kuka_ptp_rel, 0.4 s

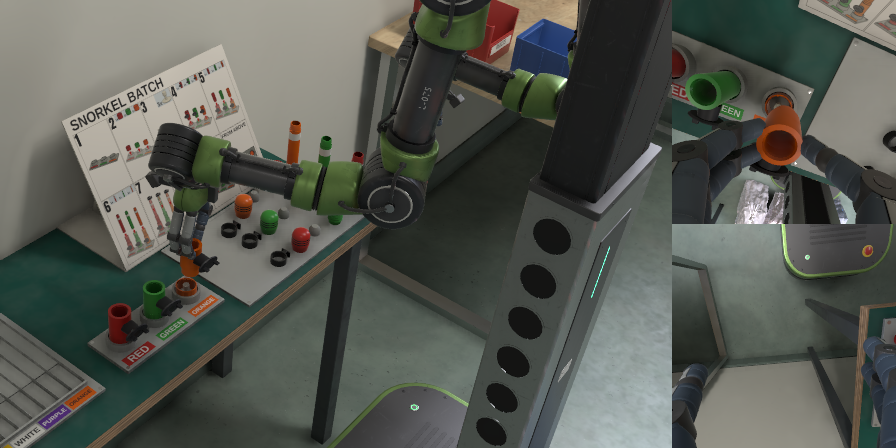R joints -7 -19 112 -40 -97 -87, 334 -260 887, 0 0 -100, 0 100 0, 126, tips 0 -75 146, 12 74 147, -12 74 147. L joints 28 -1 96 37 -101 84, 431 338 886, -2 5 -100, 28 -96 -5, 27, tips 0 20 144, 12 -23 147, -12 -24 147. Torso joints 755. Base. Camera -468 1309 1984, 42 -67 -62, -80 -60 10

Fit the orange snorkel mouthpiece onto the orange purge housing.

L: PTP_REL {A1 0.17, A2 0.20, A3 -1.33, A4 -0.30, A5 1.00, A6 -0.96}
L: GRIP(11.9)
L: SET_thumb({thumb_x 0.0, thumb_y 9.8, thumb_z 7.9})
L: SET_index({index_x 0.0, index_y -6.9, index_z 4.9})
L: SET_middle({middle_x 0.0, middle_y -6.8, middle_z 3.8})
